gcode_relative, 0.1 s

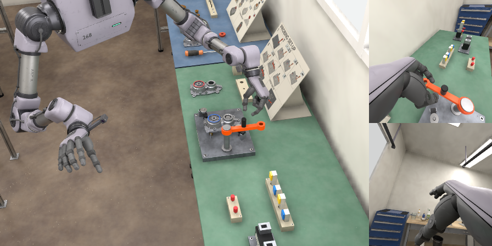R 569 -330 464, 88 -15 -44, 32 -50 80, 96, tips 15 -12 123, 26 105 124, 5 106 125, -16 106 122, -40 102 103. L 466 386 204, -1 -50 -86, -94 -28 18, 14, tips 16 -26 123, 22 -65 124, 5 -43 74, -11 -40 65, -27 -38 59. Base. Camera 1423 -563 1333, -63 41 -66, 60 80 -7

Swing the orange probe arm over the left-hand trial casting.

T2 G91 G1 X1.1 Y-7.0 Z-6.8 A0.0 B-0.5 C0.0 S17.7
T2 M100 (thumb) -0.7 2.3 0.4
T2 M100 (index) -0.3 -6.1 0.0
T2 M100 (middle) 0.0 1.0 0.9
